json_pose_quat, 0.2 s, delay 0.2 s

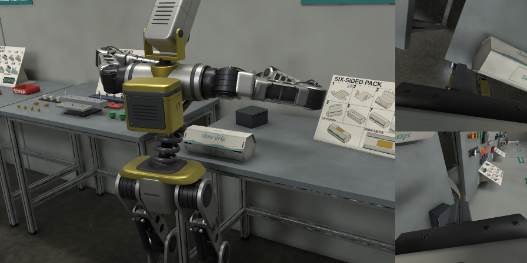R 488 -114 1033, 36 81 -46, -1 50 86, 0. L 342 131 954, 0 0 -100, 0 -100 0, 0. Base. Camera -1350 -731 1545, 86 39 -33, 39 -92 -6
{"right": {"position": [0.488, -0.114, 1.033], "rotation": [0.164, 0.087, 0.851, 0.491], "gripper": 0.000}, "left": {"position": [0.342, 0.131, 0.954], "rotation": [0.000, -1.000, -0.001, 0.001], "gripper": 0.000}, "base": [0.000, 0.000, 0.000]}

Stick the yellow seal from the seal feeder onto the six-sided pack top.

{"right": {"position": [0.485, -0.116, 1.035], "rotation": [0.166, 0.087, 0.851, 0.492]}, "left": {"position": [0.340, 0.129, 0.956], "rotation": [0.001, -1.000, -0.001, -0.001]}, "base": [-0.073, 0.005, -0.155]}
